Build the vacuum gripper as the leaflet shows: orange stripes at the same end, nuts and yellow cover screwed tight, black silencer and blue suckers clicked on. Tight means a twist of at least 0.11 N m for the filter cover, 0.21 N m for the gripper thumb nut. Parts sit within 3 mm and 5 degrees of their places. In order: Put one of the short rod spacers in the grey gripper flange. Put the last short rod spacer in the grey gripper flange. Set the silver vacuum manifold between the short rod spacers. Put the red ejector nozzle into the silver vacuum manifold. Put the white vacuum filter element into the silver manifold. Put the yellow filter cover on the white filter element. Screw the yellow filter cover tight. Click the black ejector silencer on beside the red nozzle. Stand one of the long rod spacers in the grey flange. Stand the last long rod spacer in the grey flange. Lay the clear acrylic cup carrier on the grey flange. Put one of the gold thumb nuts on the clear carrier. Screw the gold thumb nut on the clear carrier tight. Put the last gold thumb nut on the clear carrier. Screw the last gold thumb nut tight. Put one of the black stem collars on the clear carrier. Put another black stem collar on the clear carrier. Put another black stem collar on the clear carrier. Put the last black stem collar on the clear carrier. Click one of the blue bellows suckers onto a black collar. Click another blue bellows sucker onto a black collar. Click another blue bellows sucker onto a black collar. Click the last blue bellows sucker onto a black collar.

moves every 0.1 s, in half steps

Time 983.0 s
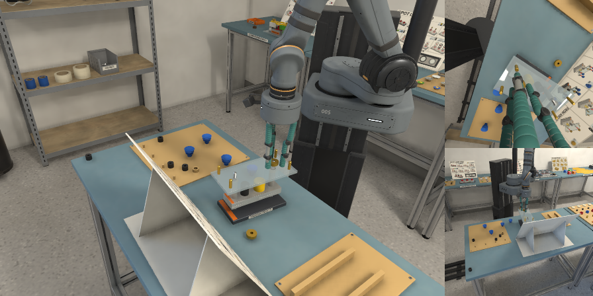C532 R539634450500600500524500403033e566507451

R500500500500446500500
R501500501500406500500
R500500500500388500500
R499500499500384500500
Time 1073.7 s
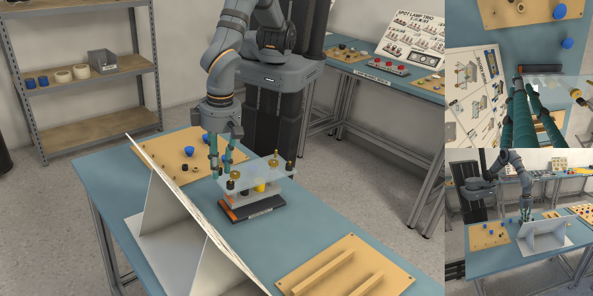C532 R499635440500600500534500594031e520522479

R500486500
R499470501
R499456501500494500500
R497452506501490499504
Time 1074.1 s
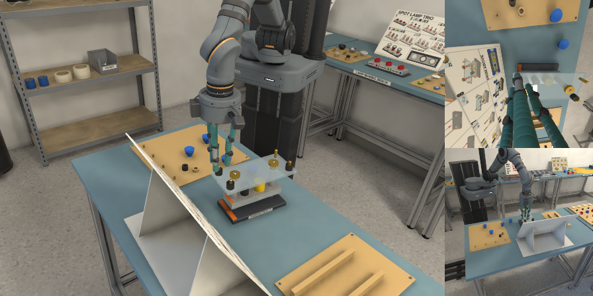C532 R499627440500600500532500595031e521519481

R493454513501490499500
R487468518500492500500
R484484527500492500500
R478498535500490500500
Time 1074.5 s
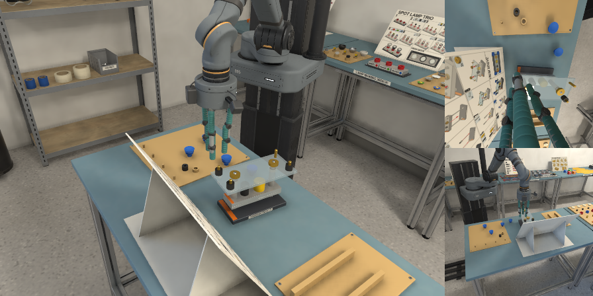C532 R497621444500600500526500597035e521514486

R472514540501488499500
R468530547501486499500
R463542557500484500500
R458550566500482500500
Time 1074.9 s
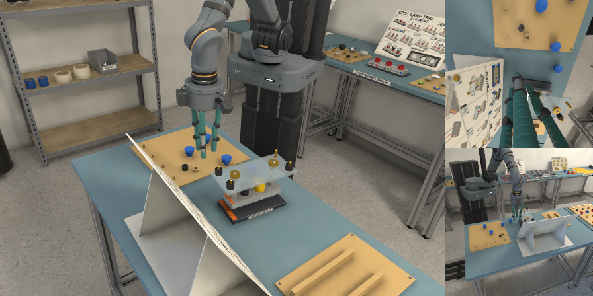C532 R490627454500600500515500599035e515513490

R455554571501478501500e462514512
R453558573501478501500
R455558574500478500500
R453556573500478500500
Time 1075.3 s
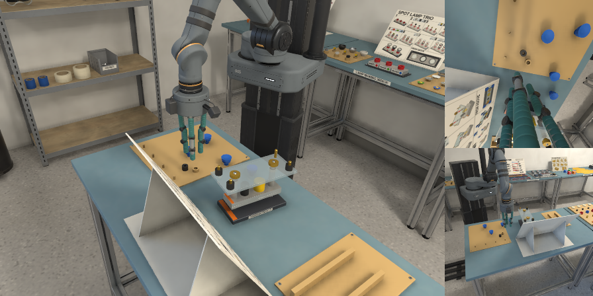C532 R479641472501600500497500600035e504517492

R458556568501480501500
R466554557501482501500
R475548543500486500500
R484540527500490500500
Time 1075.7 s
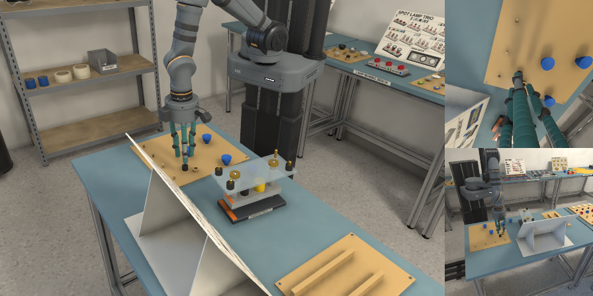C532 R473652483501600500485500599035e491523495

R493530513
R497518503
R500508500
hold
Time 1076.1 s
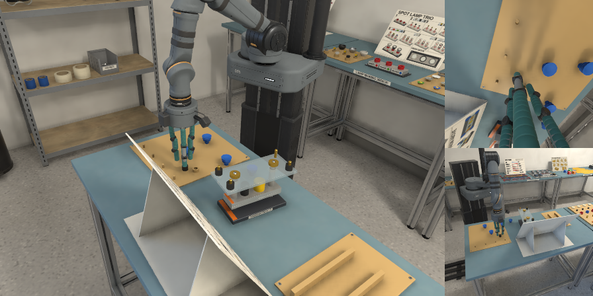C532 R472656485501600500483500599035e488527495

hold
hold
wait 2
R503506500
R503514500
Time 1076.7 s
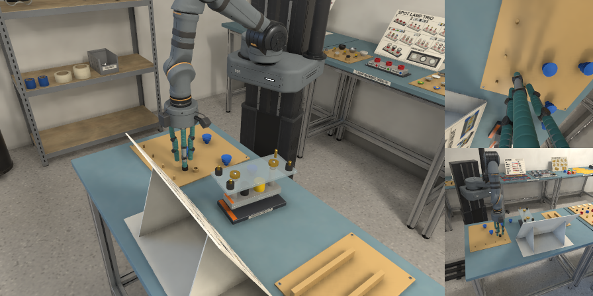C532 R472657485501600500483500599035e488527494

R503524500
R503532500
R501528499
R500518500
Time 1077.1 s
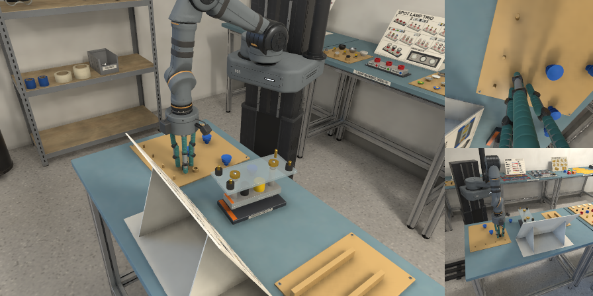C532 R472663484501600500483500599035e486532492

R500508500
hold
hold
R500500500501500501478
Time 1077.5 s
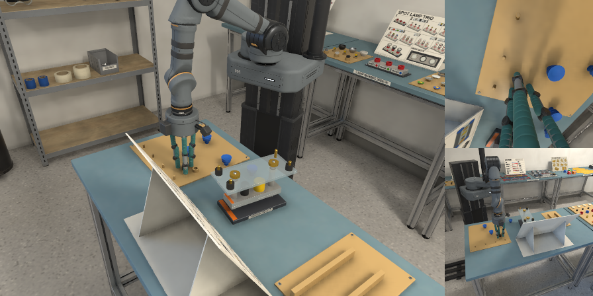C532 R472664484500600500483500599035e485533492

hold
hold
hold
hold
